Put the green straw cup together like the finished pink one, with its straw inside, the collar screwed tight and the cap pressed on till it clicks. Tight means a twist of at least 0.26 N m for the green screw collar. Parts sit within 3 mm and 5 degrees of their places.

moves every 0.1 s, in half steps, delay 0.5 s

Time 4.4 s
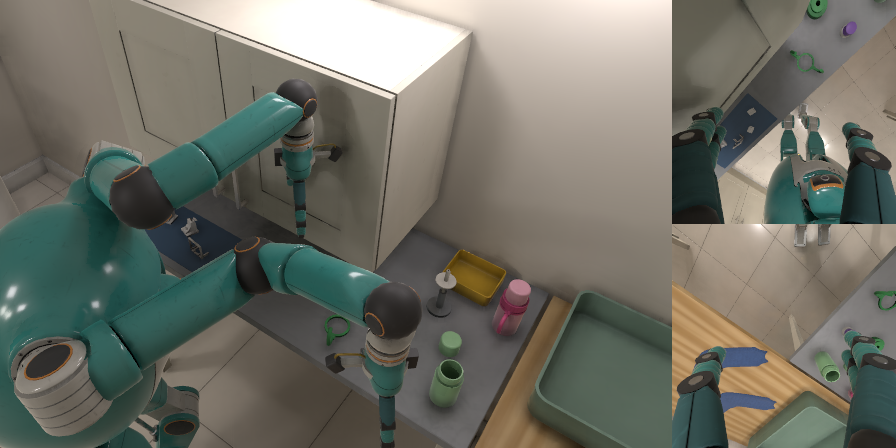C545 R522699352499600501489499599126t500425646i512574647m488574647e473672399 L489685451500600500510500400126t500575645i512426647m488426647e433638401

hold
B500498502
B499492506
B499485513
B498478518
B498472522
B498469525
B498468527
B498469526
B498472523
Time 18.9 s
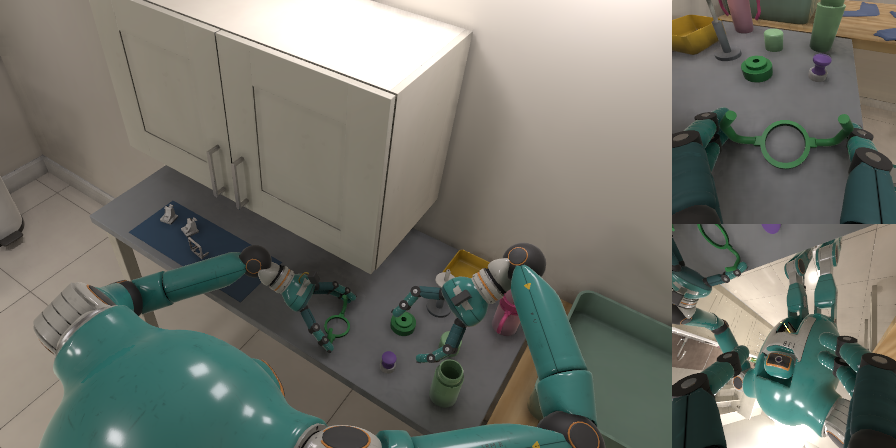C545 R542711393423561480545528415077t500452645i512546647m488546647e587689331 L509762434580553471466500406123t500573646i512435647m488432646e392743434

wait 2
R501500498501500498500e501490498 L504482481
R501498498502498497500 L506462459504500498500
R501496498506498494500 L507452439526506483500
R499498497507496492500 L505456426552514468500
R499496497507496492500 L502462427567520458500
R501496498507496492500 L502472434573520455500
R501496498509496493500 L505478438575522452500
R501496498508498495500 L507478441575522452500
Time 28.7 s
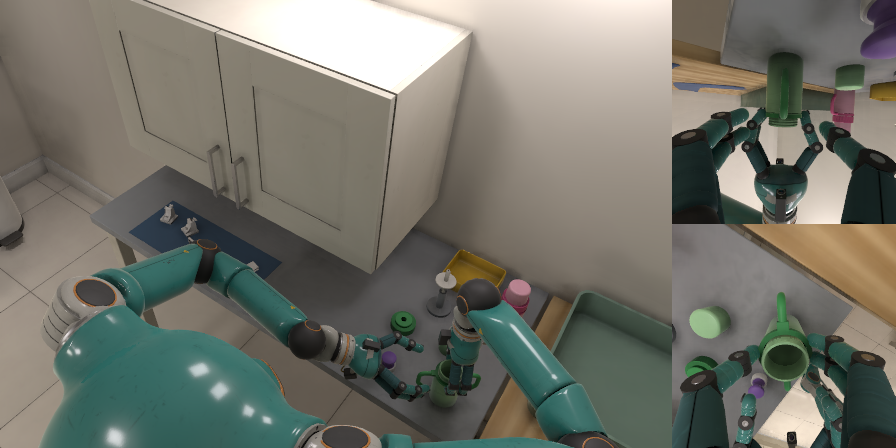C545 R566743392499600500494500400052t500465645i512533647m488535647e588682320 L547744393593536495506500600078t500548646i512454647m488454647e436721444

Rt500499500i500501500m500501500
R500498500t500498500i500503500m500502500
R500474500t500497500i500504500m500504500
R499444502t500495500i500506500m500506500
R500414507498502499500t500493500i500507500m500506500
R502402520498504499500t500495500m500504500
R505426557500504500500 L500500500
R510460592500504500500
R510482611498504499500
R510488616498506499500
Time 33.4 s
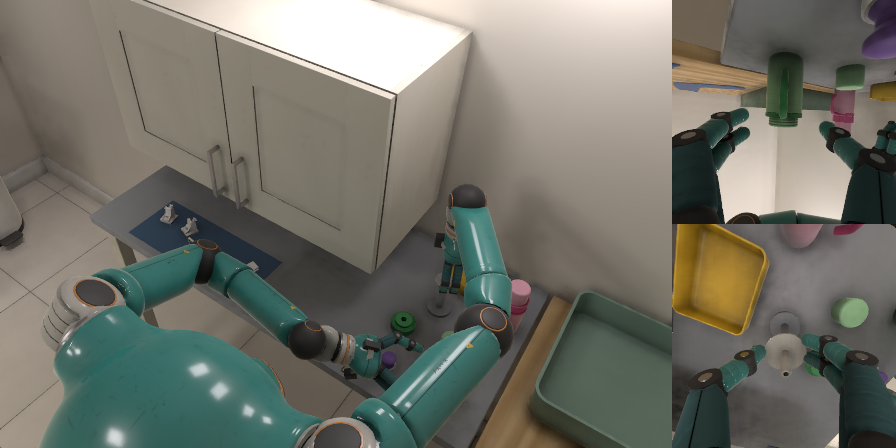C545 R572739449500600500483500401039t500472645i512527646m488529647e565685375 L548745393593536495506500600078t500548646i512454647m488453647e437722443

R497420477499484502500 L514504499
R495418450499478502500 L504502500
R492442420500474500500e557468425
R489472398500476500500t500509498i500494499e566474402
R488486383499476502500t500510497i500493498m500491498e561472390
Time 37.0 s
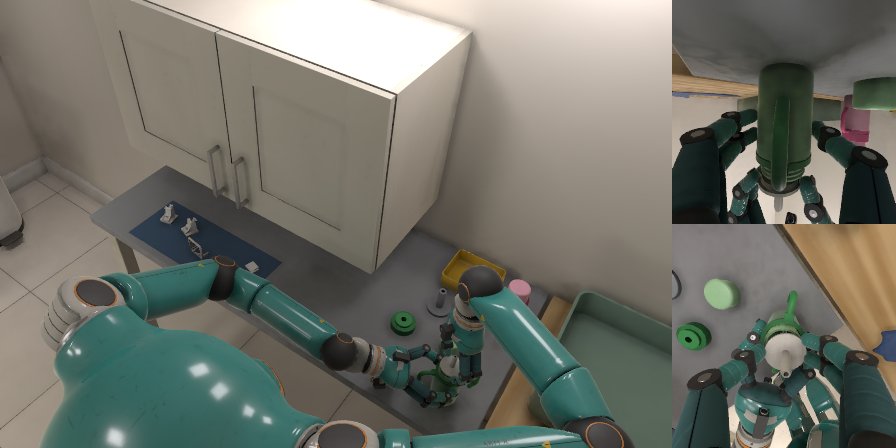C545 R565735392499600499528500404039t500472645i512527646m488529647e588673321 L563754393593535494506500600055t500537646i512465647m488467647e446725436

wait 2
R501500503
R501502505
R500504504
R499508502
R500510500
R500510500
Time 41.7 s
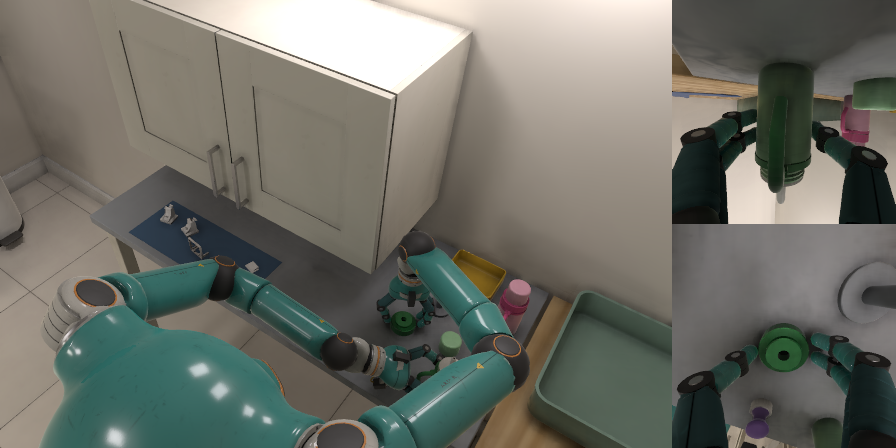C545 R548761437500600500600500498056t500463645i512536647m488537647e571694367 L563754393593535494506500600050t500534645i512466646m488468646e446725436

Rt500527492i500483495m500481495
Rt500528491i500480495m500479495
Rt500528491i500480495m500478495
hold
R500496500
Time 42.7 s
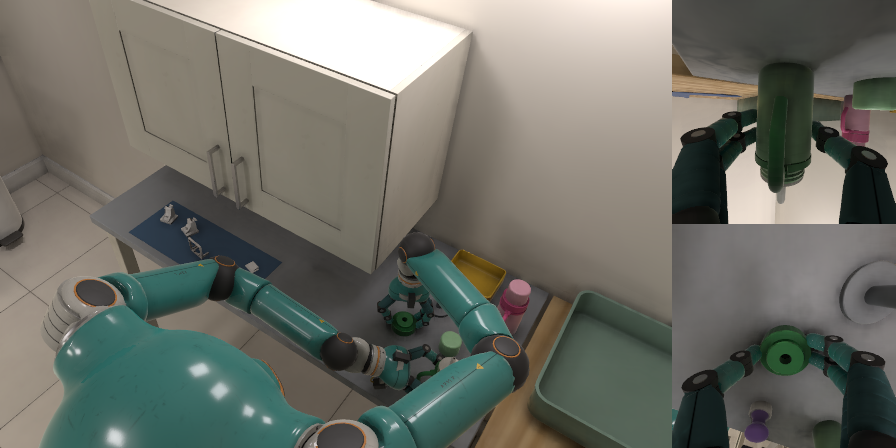C545 R548760437500600500600500498048t500468645i512531646m488534646e572694366 L563754393593535494506500600050t500534645i512466646m488468646e446725436

R524428437499436502500
R530442422499420502500
R533452417499412502500
R534454413497408501500
R533454415497410501500
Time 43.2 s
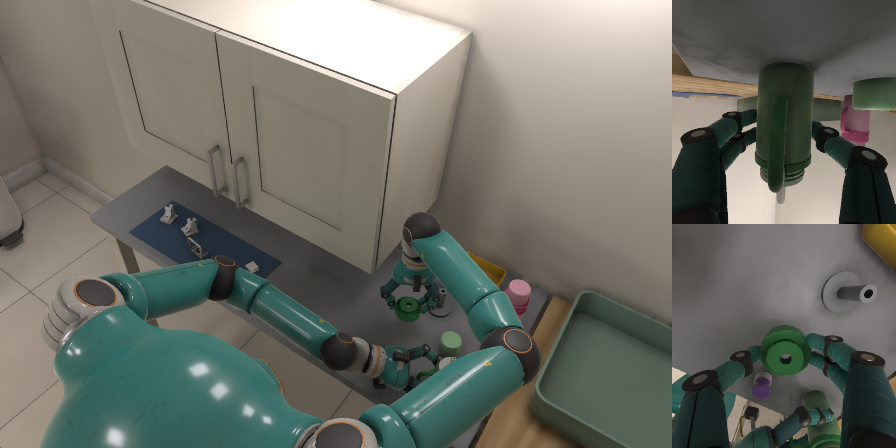C545 R549741433501600501599499511048t500468645i512531646m488534646e575684363 L563754393593535494507500600050t500534645i512466646m488468646e446725436

R533456417499410502500e520464412
R533460417499412502500
R528474430499418502500
R521498445497430501500
R514518469498454499500
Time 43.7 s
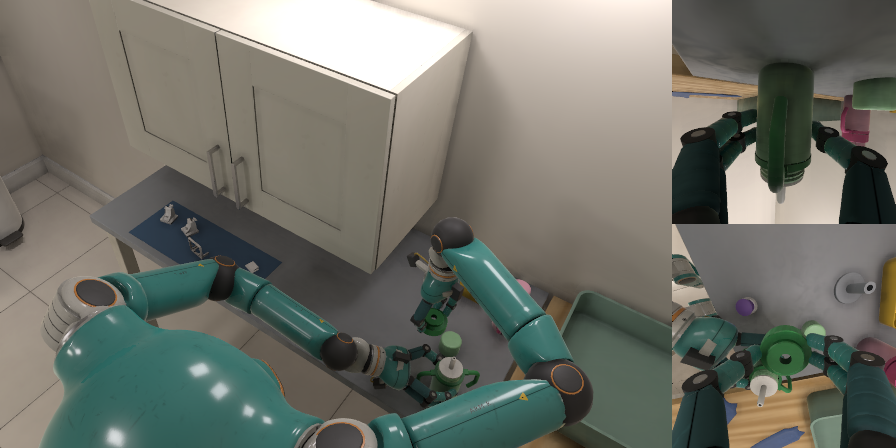C545 R558726410500600501560500580048t500468645i512531646m488534646e585676341 L563754393593535494507500600050t500534645i512466646m488468646e446725436

R507528485500478500500
R502526497500492500500
R501518498
R500510500
hold
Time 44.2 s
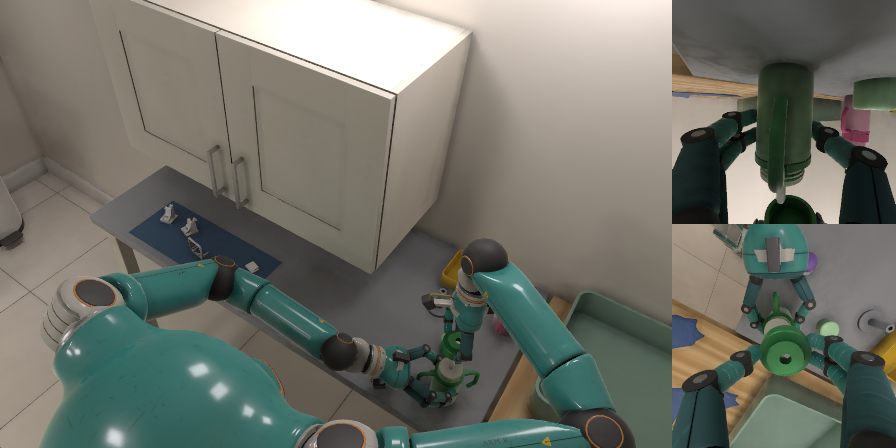C545 R565722393500600500496500600048t500468645i512531646m488534646e587671323 L563754393593535494507500600050t500534645i512466646m488468646e446725436

hold
hold
R493504496
R490510494501500498500
R493520496
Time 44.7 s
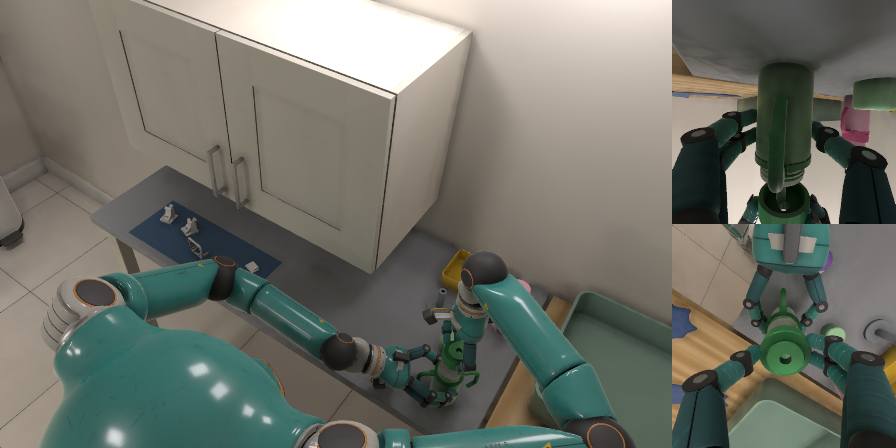C545 R565727393500600500492500600048t500468645i512531646m488534646e587672322 L563754393593535494506500600050t500534645i512466646m488468646e446725436

R497528498
R500524500
R500514500
R500506500
hold
hold
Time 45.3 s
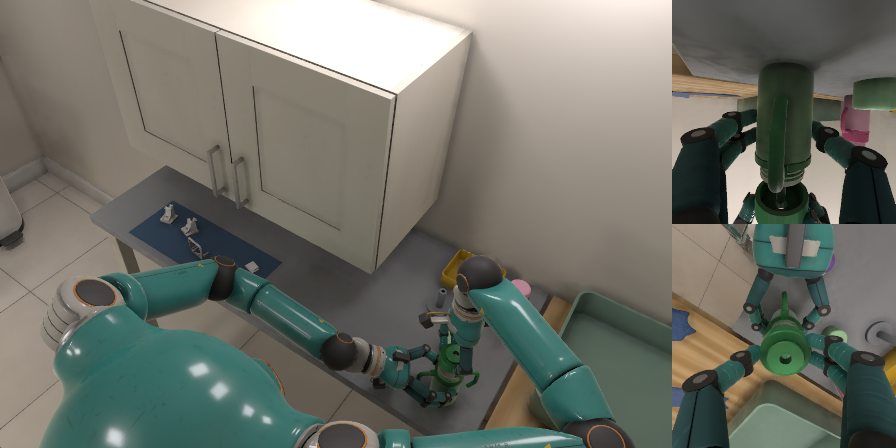C545 R564730392501600500492500600048t500468645i512531646m488534646e588674321 L563754393593535494506500600050t500534645i512466646m488468646e446725436

hold
R500502500
R500506500
R500510500501500498500
R500510500
R500510500
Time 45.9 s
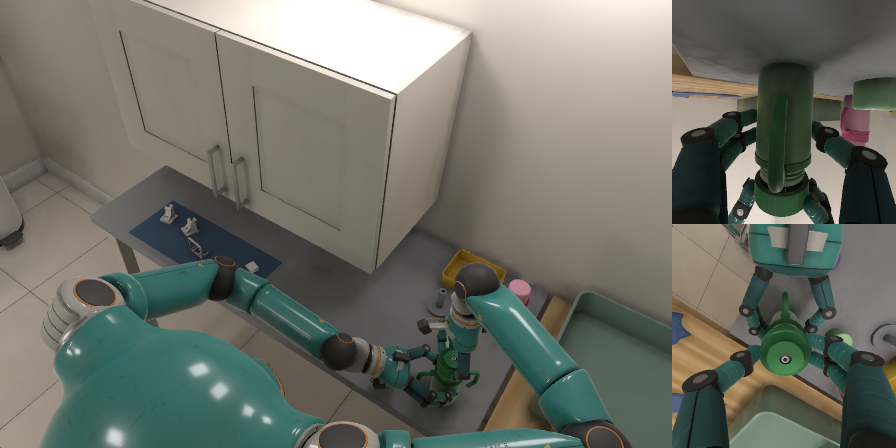C545 R564733392500600500492500600048t500468645i512531646m488534646e588674321 L563754393593535494506500600050t500534645i512466646m488468646e446725436

R499510502
R500512500
R500498500
hold
hold
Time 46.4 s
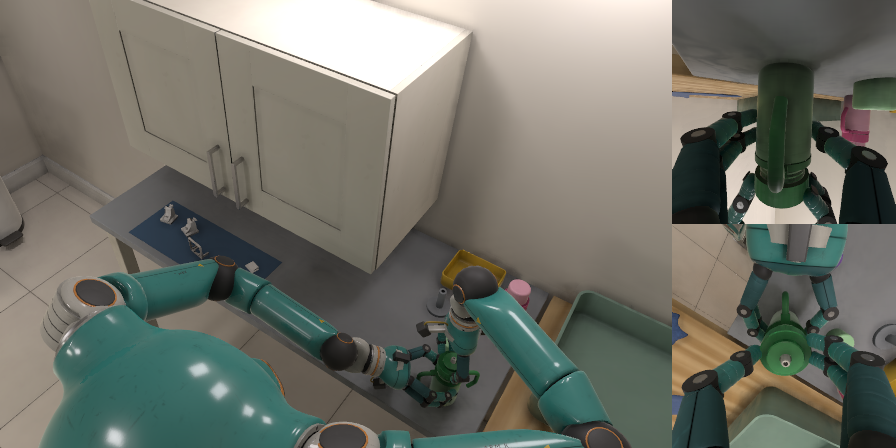C545 R564735392501600501492499600048t500468645i512531646m488534646e588675321 L563754393593535494506500600050t500534645i512466646m488468646e446725436

hold
hold
R500500500
hold
R498502499
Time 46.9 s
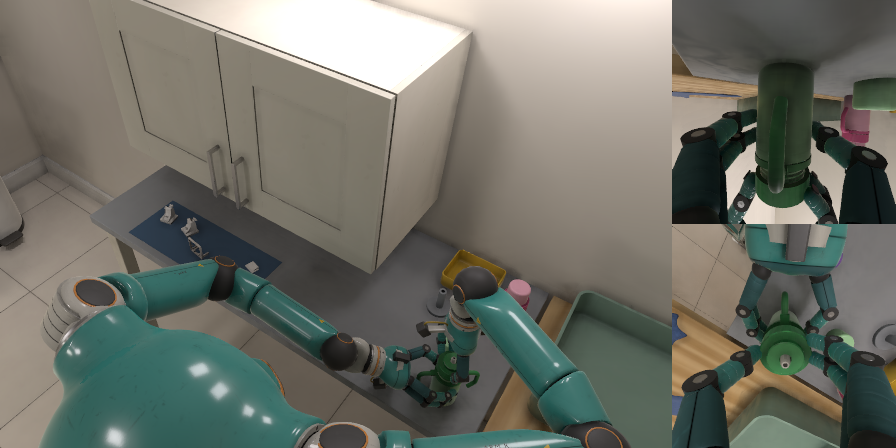C545 R564735392501600501492499600048t500468645i512531646m488534647e588675321 L563754393593535494506500600050t500534645i512466646m488468646e446725436

R499504497501500498500
R499506497
R499504497
R500504500
hold
R502502501
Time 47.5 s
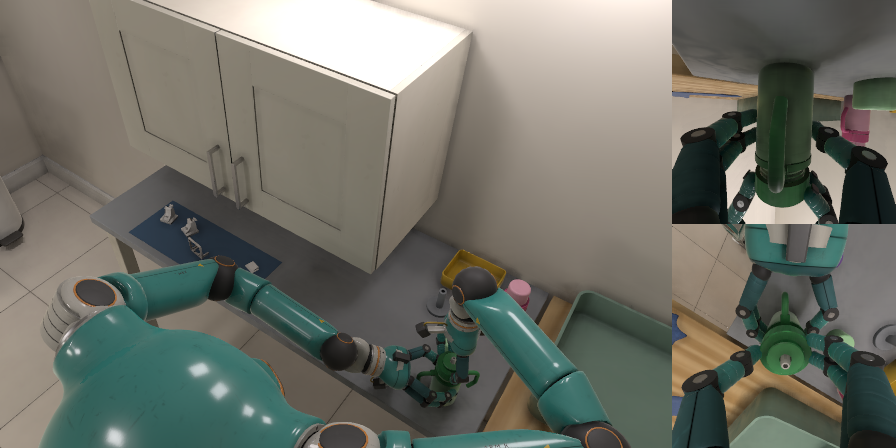C545 R564735392502600501492499600048t500468645i512531646m488534647e588675321 L563754393593535494506500600050t500534645i512466646m488468646e446725436

hold
hold
R500500500500502500500
R500502500500520500500
R499502502500542500500
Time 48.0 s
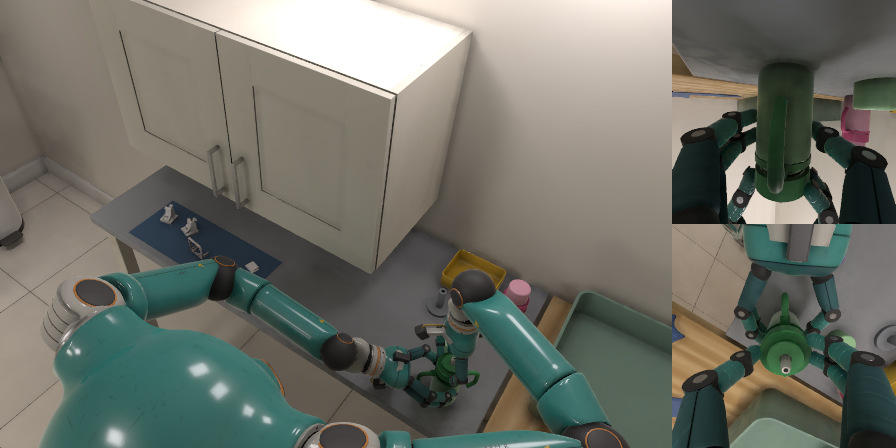C545 R564736392502600501492499600048t500468645i512531646m488534647e588676321 L563754393593535494506500600050t500534645i512466646m488468646e446725436

R499502502500564500500
R501504503502578501500
R502502501502586501500
R502502501502588501500
R502502501502588501500
R502502501502588501500
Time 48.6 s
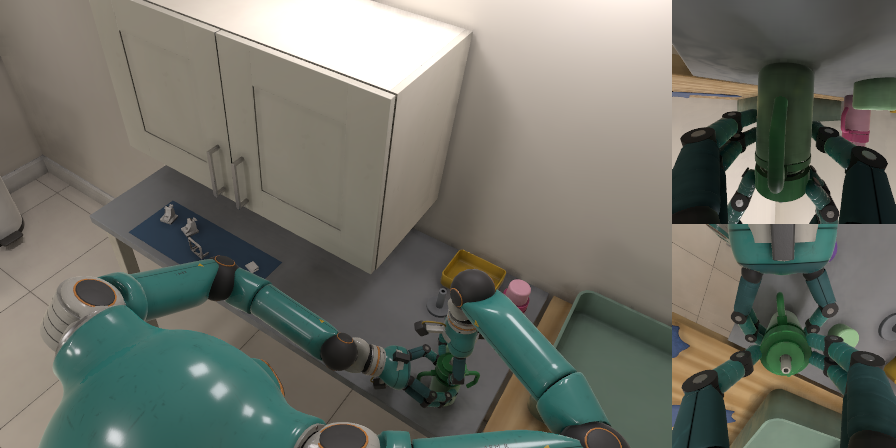C545 R564736392502600501514499599048t500468645i512531646m488534647e588676322 L563754393593535494507500600050t500534645i512466646m488468646e446725436

R502502501502588501500
R502502501502588501500
R503502499502588501500
R503504499502588501500
R503502499502588501500
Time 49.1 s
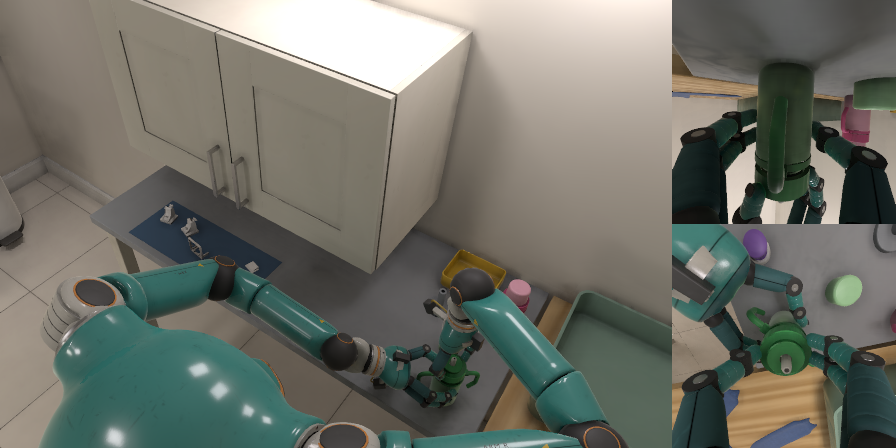C545 R564736393502600501582498558048t500468645i512531646m488534647e588677322 L563754393593535494507499600050t500534645i512466646m488468646e446725436

R503502499502588501500
R501502498502588501500
R501504498502588501500
R501502498502588501500
R501502498502588501500
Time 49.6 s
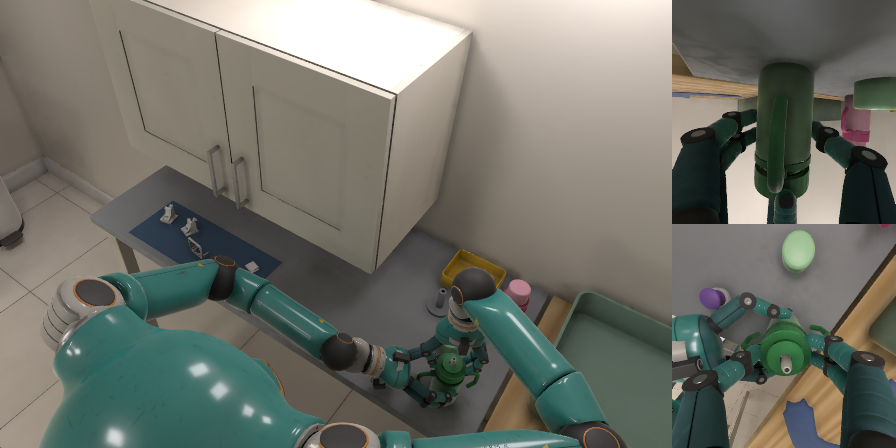C545 R564736393502600501598499478048t500468645i512531646m488534646e588677322 L563754393593535494507499600050t500534645i512466646m488468646e446725436

R501504498502588501500
R501502498502588501500
R499502497502588501500
R499502497503588502500
R499502497503588502500
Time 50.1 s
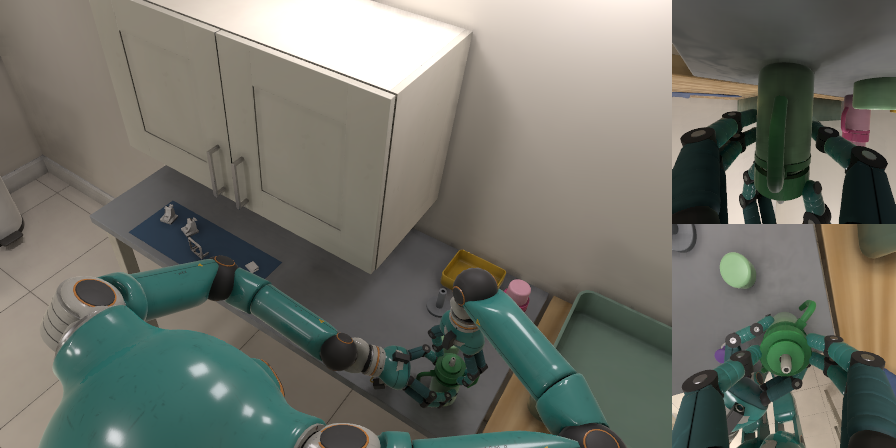C545 R565736393502600501549500413048t500468645i512531646m488534646e588678321 L563754393593535494507499600050t500534645i512466646m488468646e446725436

R499502497502588501500
R500502500502588501500
R500502500502586501500
R498502499502588501500
R498502499503580499500
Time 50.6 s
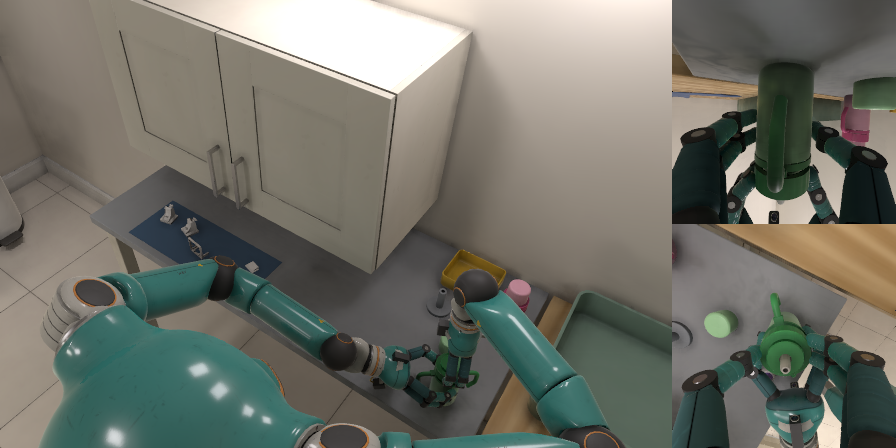C545 R565736392502600502468502405048t500468645i512531646m488534646e588678320 L562754393593535494507499600050t500534645i512466646m488468646e446725436

R498502499503566499500
R500502500500546500500
R500502500500522500500i500480496m500477494
hold
hold
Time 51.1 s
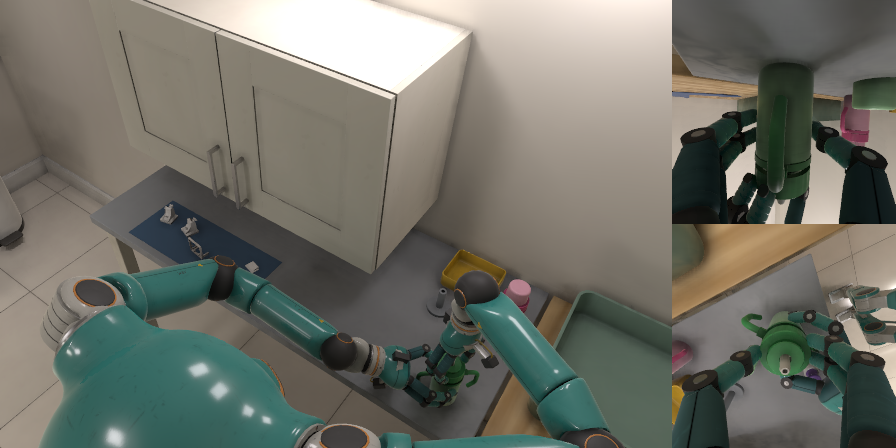C545 R565737392502600501409502459048t500468645i512531646m488534646e588679320 L563754393593535494506500600050t500534645i512466646m488468646e446725436

R502502501500496500500t500521494i500485497m500483496
R502502501500492500500t500507499i500495499m500494499
Rt500499500i500501500m500501500
R499502502499496497500t500498500i500502500m500502500
R499502502499496497500t500497500i500503500m500503500
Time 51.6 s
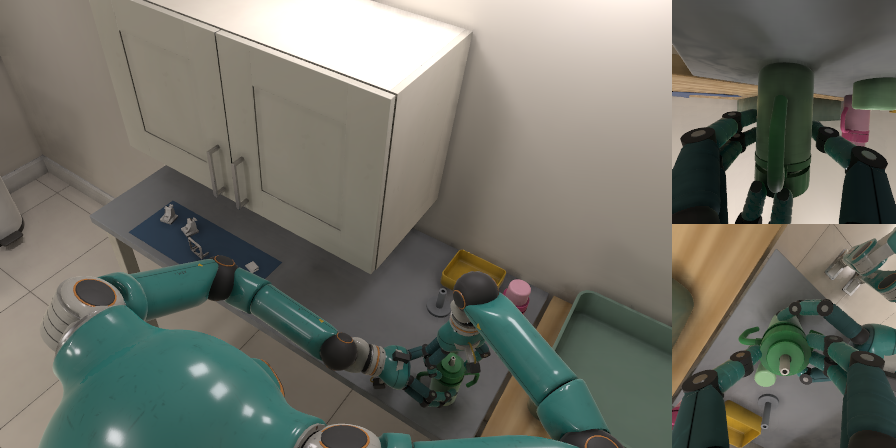C545 R565737391502600502401502486048t500468645i512531646m488533646e588679320 L563754393593535494507500600050t500534645i512466646m488468646e446725436

R500500500500492500500t500497500i500504500m500504500
R500500500500470500500t500494500i500506500m500505500
R500498500501446498500m500503500
R499500502499418497500
R502500501498398499500t500499500
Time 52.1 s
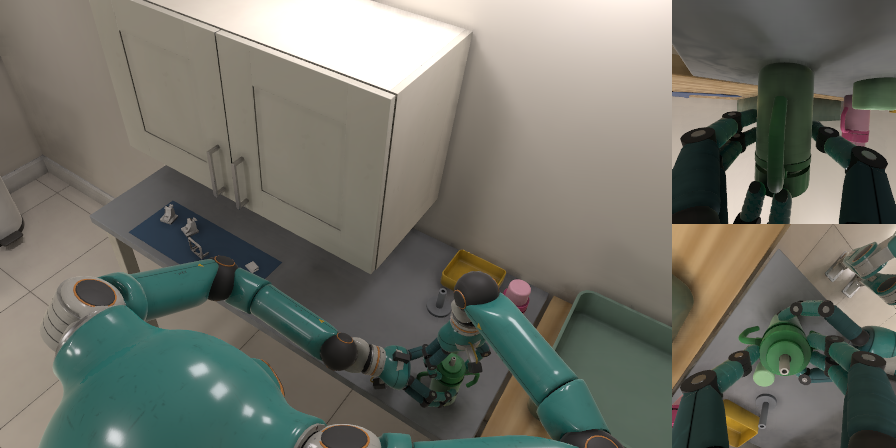C545 R565737392502600501402502483053t500465645i512533646m488535646e588679320 L563754393593535494506500600050t500534645i512466646m488468646e446725436

R502500501498390499500e499496502
R500500500498388499500
R499500502498386499500
R499500502499386497500
R500500500499386497500
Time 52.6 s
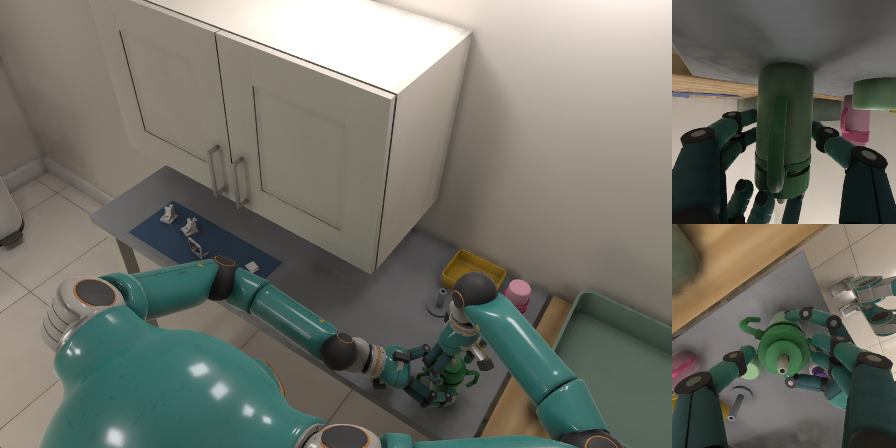C545 R565737392502600502422503437063t500459645i512539646m488539646e588679320 L563754393593535494506500600050t500534645i512466646m488468646e446725436

R500500500498386499500
R500500500497386498500e500496504
R500500500499388497500
R499500502498388499500 Lt500470491m500525492
R500500500498386499500
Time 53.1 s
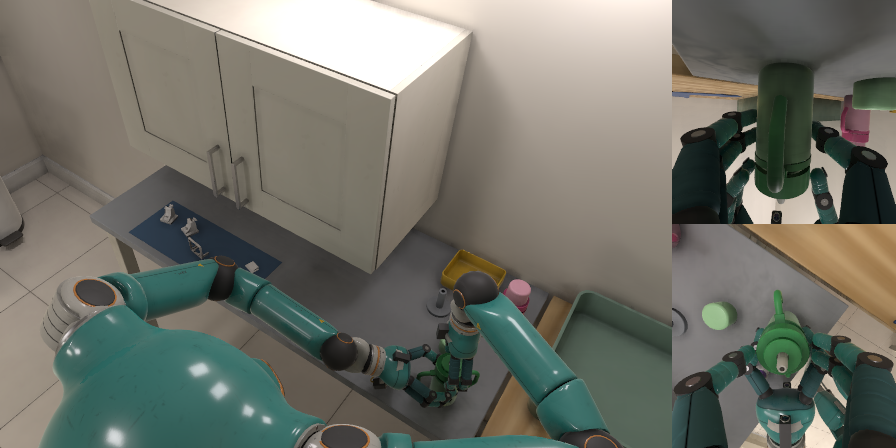C545 R565737392502600502518502402063t500459645i512539646m488539646e588679320 L563754393593535494506500600050t500534645i512466646m488468646e446725436

R500500500498386499500
R500500500499386497500
R499500502499386497500
R499500502498388499500e500496500
R500502500497386498500
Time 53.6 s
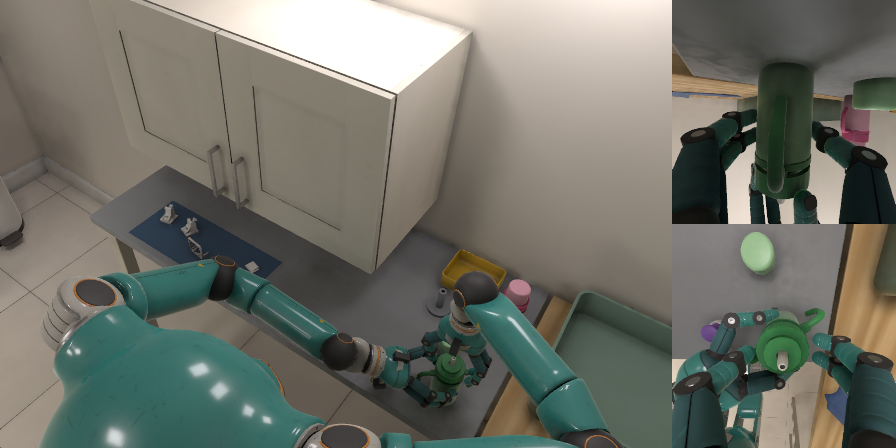C545 R565737392501600502595499469063t500459645i512539646m488539646e588679321 L563754393593535494506500600050t500534645i512466646m488468646e446725436

R500500500497390498500
R499500502498412499500
R499500502500438500500
R500500500500466500500
hold
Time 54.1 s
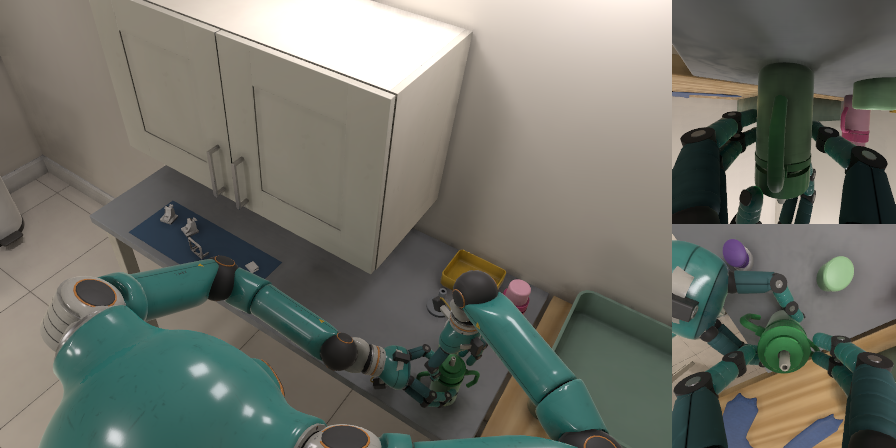C545 R565737392501600502572498569063t500459645i512539646m488539646e588679321 L563754393593535494506500600050t500534645i512466646m488468646e446724436

hold
hold
R500500500500504500500t500508500i500492500m500492500
R500500500500506500500t500512500i500488500m500488500
Rt500508500i500493500m500493500
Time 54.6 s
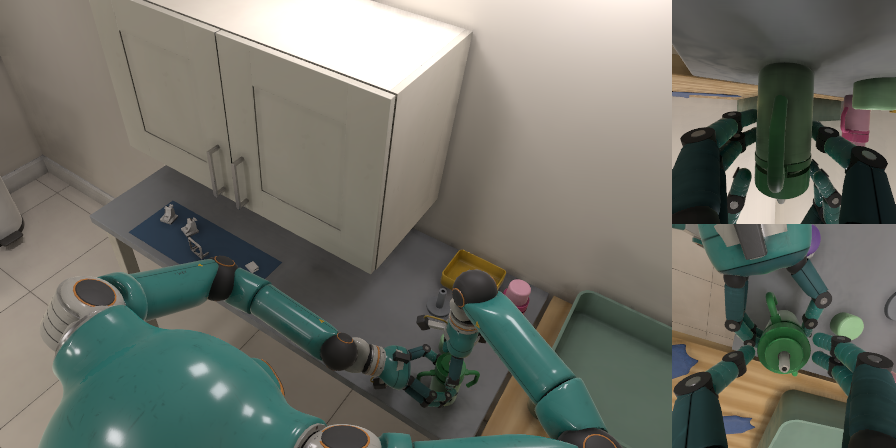C545 R564737392501600501520498598063t500459645i512539646m488539646e588680321 L563754393593535494506500600050t500534645i512466646m488468646e446725436

R500502500500502500500t500506499i500496499m500497499
R500502500500502500500t500516496i500489498m500490498
R500500500500504500500t500526492i500481495m500482495
R500500500500508500500t500526492i500480495m500481495
R500500500500516500500t500528491i500477494m500479494
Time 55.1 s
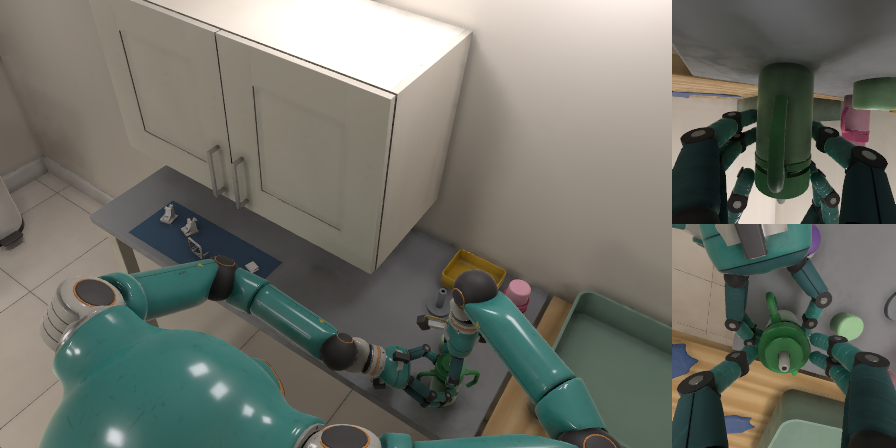C545 R564737392501600501522498597051t500465645i512533647m488533647e588680321 L563754393593535494506500600050t500534645i512466646m488468646e446725436

R500500500500534500500m500479495
R502500501502558501500
R502500501502584501500e500494500
R500500500502604501500
R500500500502614501500
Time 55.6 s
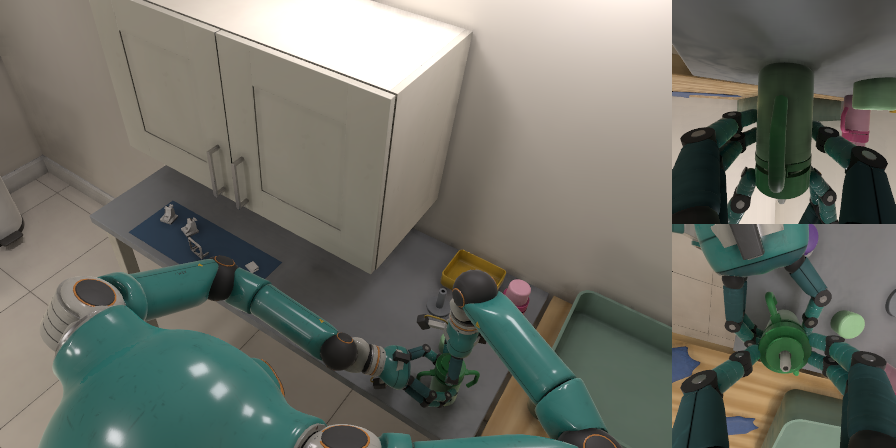C545 R564737392501600501527498596049t500467645i512533646m488532646e588680321 L563754393593535494507500600050t500534645i512466646m488468646e446725436

R502500501502616501500
R502500501501616503500
R500500500501616503500
R501500498500616500500e500494500
R501500498500618500500
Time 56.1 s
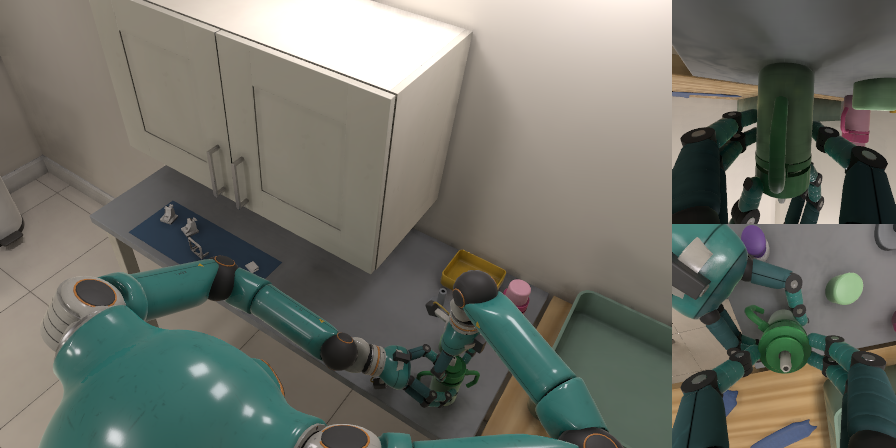C545 R564737392501600501584498554048t500467645i512533646m488532646e588680321 L563754393593535494507500600050t500534645i512466646m488468646e446725436

R500500500502618501500
R500500500502616501500
R501500498502616501500
R501500498502616501500
R498500499502616501500e500494496
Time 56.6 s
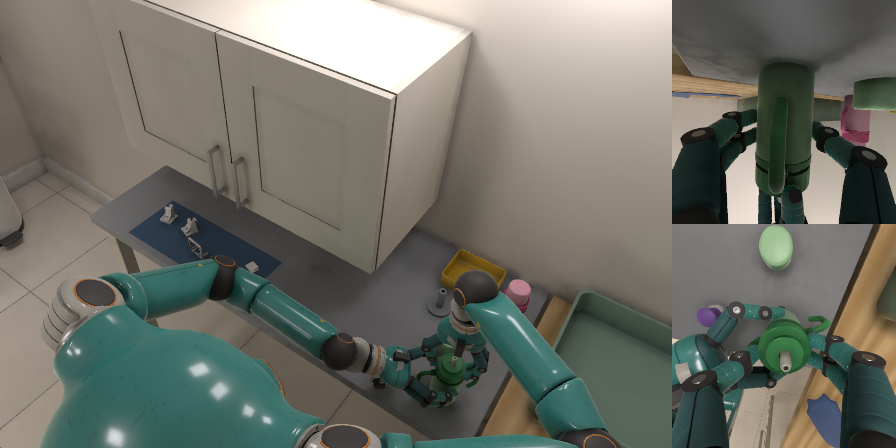C545 R565737392501600501586499449048t500467645i512532646m488532646e588679321 L563754393593535494507500600050t500534645i512466646m488468646e446725436

R498502499502616501500
R500502500501616503500
R500502500501616503500
R501502498502616501500
R499500497502616501500
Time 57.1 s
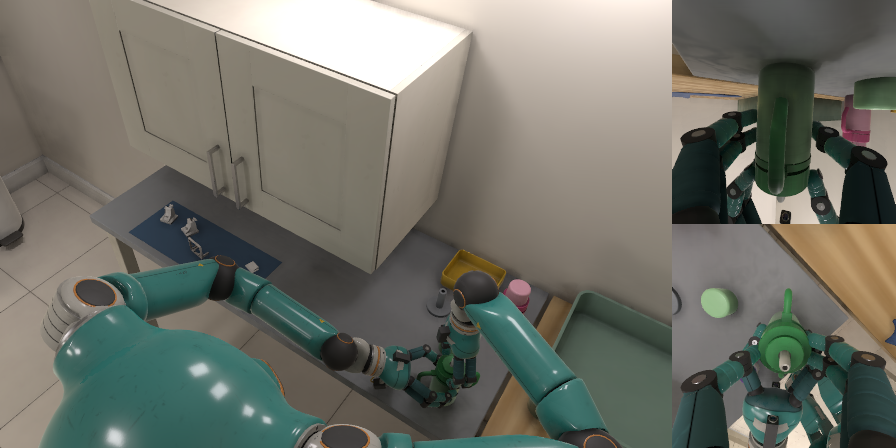C545 R565737392501600501493501400048t500467645i512532646m488532646e588679321 L563754392593535494507499600050t500534645i512466646m488468646e446724436

R498500499502616501500e500494500
R500502500502614501500
R500502500502596501500
R500500500500576500500
R500500500499558502500
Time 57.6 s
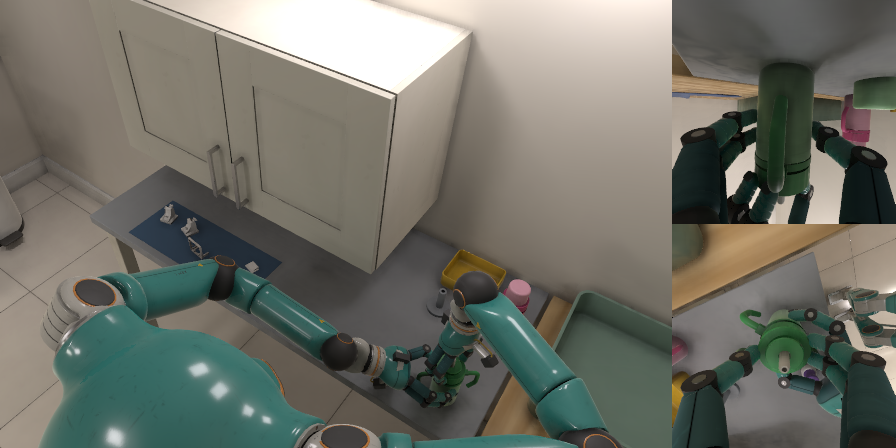C545 R564737392501600502408502461048t500467645i512532646m488532646e588680321 L563754393593535494507499600050t500534645i512466646m488468646e446724436

R500502500502542501500
R500500500502532501500
R500500500500524500500
R500500500500514500500
hold
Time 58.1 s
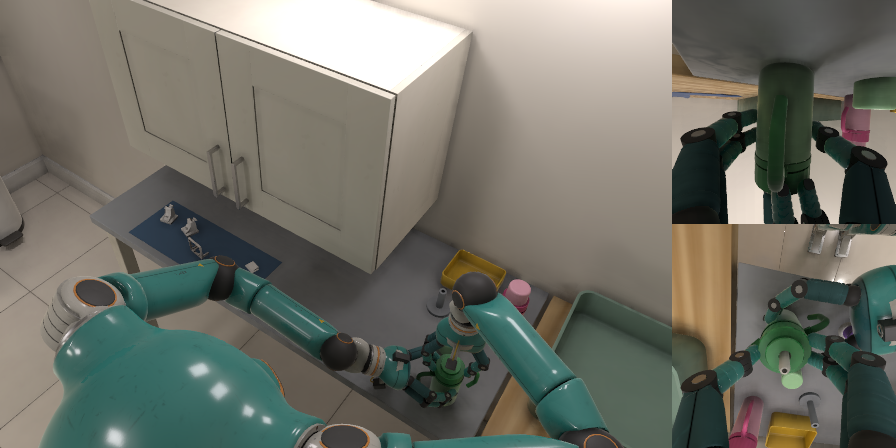C545 R564738392502600501412501547048t500467645i512533646m488532646e588679321 L563754393593535494507499600050t500534645i512466646m488468646e446725436

R500500500500504500500
hold
hold
R500502500t500521495i500483497m500484497
Rt500507499i500494499m500494499
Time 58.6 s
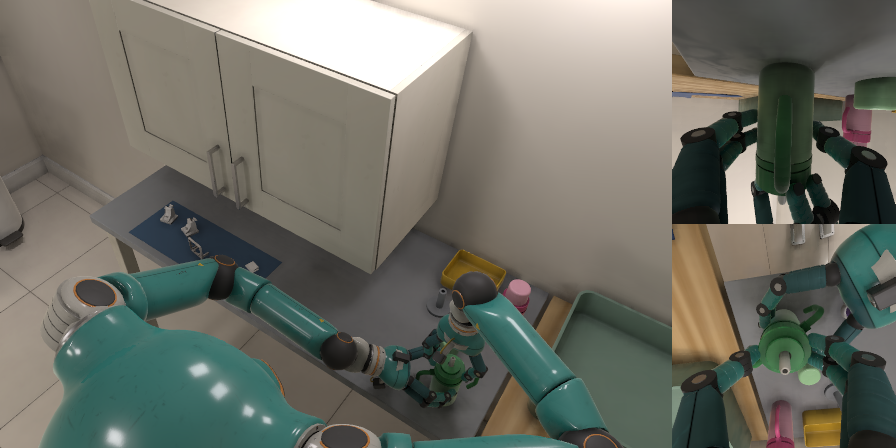C545 R564738392501600502424500565048t500467645i512533646m488532646e588679321 L563754392593535493508500600050t500535645i512467646m488469645e446724436

Rt500499500i500501500m500501500
Rt500498500i500502500m500502500
Rt500497500i500503500m500503500
R500498500t500497500i500504500m500503500
R500474500t500492500i500508500m500508500
R502448504t500494500
R508436521500502500500m500505500
R517442545500506500500i500502500
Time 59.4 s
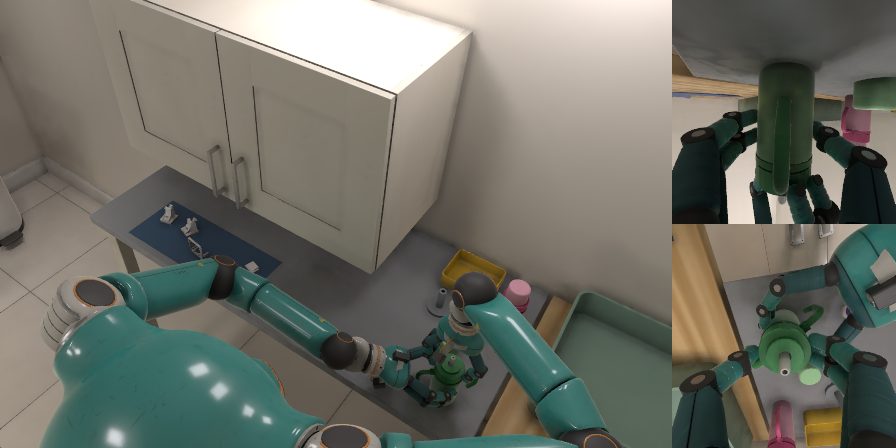C545 R564738392501600502424500565053t500464645i512535646m488535646e588680321 L563754393593535494507499600050t500535645i512467646m488469646e446725436

R525482571497514501500e494504569
R529526587497518501500
R528550594500520500500
R523560586500522500500
R514566562500520500500
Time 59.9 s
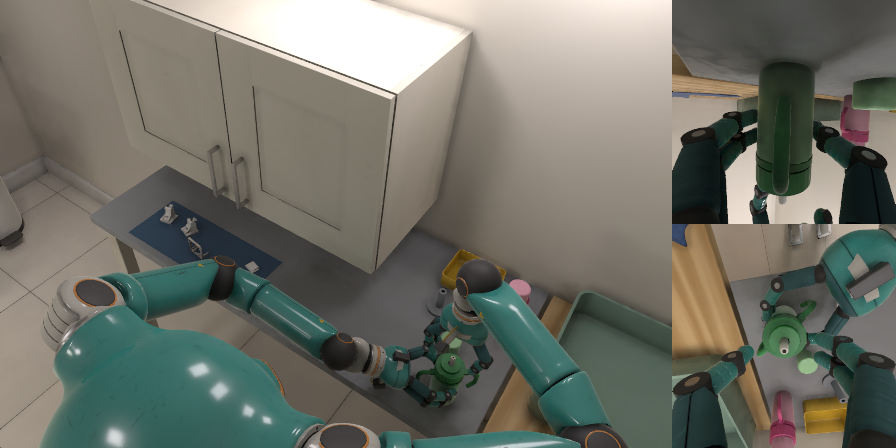C545 R566727395501600502426500567068t500457645i512542646m488542646e588676325 L563754393593535494506499600050t500535645i512467646m488469646e446725436

R508568537501516498500
R504556516501510498500
R502540504
R500522500
hold
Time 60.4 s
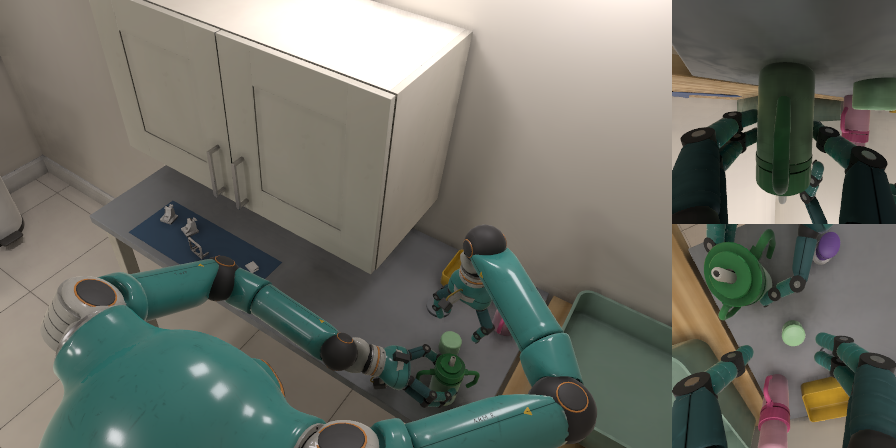C545 R572736418500600500439500579068t500457645i512542646m488542646e583685346 L563754393593535494506500600050t500535645i512467646m488469646e446725436

R500500500 Lt500469490i500524494m500523494
hold
hold
hold
R498516496t500505500i500495500m500495500
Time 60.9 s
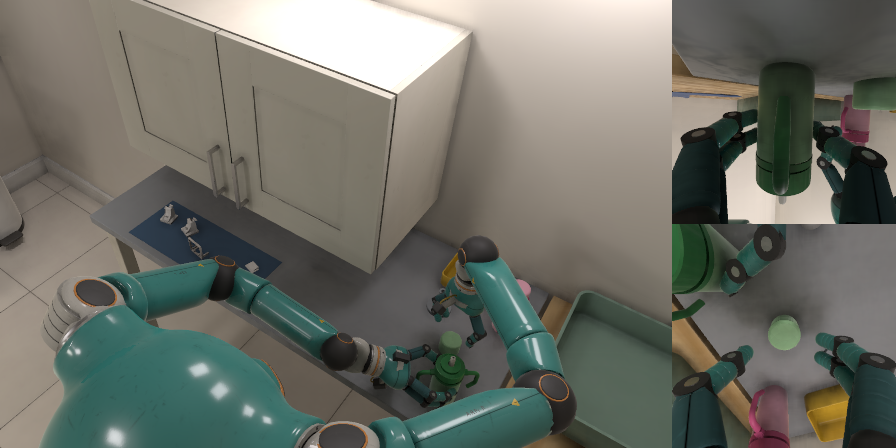C545 R573747421500600500444500583068t500457645i512542646m488542646e583689347 L563754393593535494506500600050t500535645i512467646m488469646e446725436

R496534495
R498544496t500505500i500495500m500495500
R500544500t500505500i500495500m500495500
R500538500500498500500t500505500i500495500m500495500
R500526500t500505500i500495500m500495500
R500512500t500505500i500495500m500495500
